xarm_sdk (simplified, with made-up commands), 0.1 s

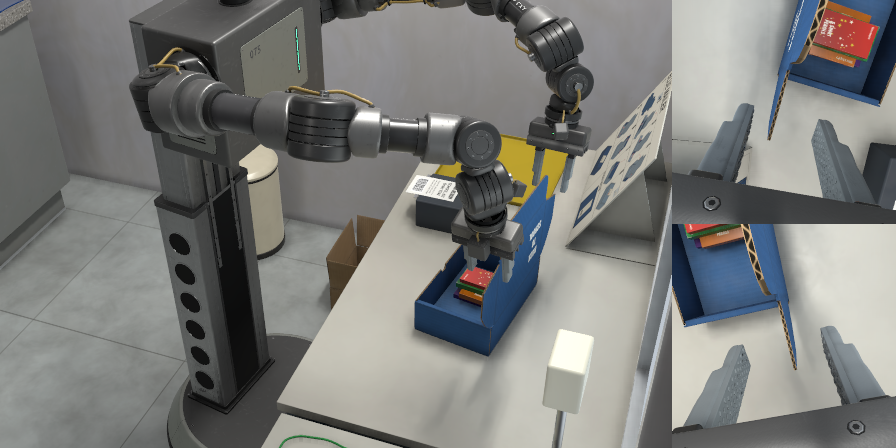R 665 -150 239, 0 24 -97, 100 0 0, 55. L 664 153 240, 1 -24 -97, -100 -6 1, 46. Base. Camera 1109 -1316 1252, -44 67 -59, 85 52 -4
right.set_servo_cartesian([665.3, -149.6, 239.0, -179.8, -14.1, 89.7])
right.set_gripper_position(428)
left.set_servo_cartesian([663.8, 152.8, 239.8, 179.6, -13.8, -86.7])
left.set_gripper_position(353)
base.move(0.0, 0.0, 0.0)

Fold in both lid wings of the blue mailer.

right.set_servo_cartesian([671.4, -148.9, 208.0, -178.2, -13.8, 89.3])
right.set_gripper_position(272)
left.set_servo_cartesian([667.1, 154.0, 208.7, 178.1, -13.7, -83.4])
left.set_gripper_position(256)
base.move(-0.1, 0.0, 0.0)
